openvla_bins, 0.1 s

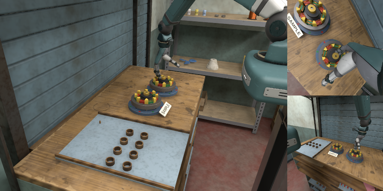R 137 -133 1252, 58 75 33, -81 49 32, 96, tips 15 -13 123, 21 106 124, 4 107 125. Base. Camera 571, 3 -89 -46

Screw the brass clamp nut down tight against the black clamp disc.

125 130 124 127 165 147 237 128 128 128 128 128 128 128 128 128 128 128 128
